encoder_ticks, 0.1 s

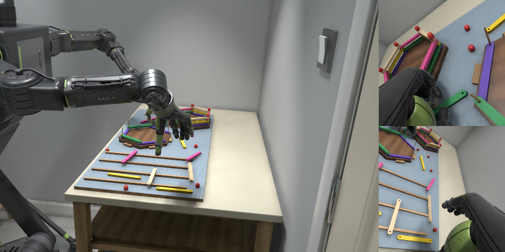R joints 82 37 -73 52 113 -74 -61, 619 -231 177, 2 7 -100, 33 94 7, 96, tips 15 -12 123, 21 106 124, 4 106 125, -13 107 122, -28 104 102. L joints 91 68 -122 111 35 -49 86, 474 348 19, 0 -1 -100, -97 -24 0, 9, tips 17 -30 106, 18 -64 108, 7 -44 74, -10 -40 66, -21 -39 59. Torso joints 432. Base. Camera 760 -1135 557, -9 94 -34, 99 11 5
2983,2470,1219,2638,3329,1205,1358,96,15,-12,123,21,106,124,4,106,125,-13,107,122,-28,104,102,3081,2819,658,3305,2442,1496,3027,9,17,-30,106,18,-64,108,7,-44,74,-10,-40,66,-21,-39,59,432,0,0,2048

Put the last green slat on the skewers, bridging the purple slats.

2983,2470,1219,2638,3329,1205,1358,96,15,-12,123,21,106,124,4,106,125,-13,107,122,-28,104,102,3064,2812,661,3296,2428,1499,3045,9,17,-30,106,18,-64,108,7,-44,74,-10,-40,66,-21,-39,59,432,0,0,2048
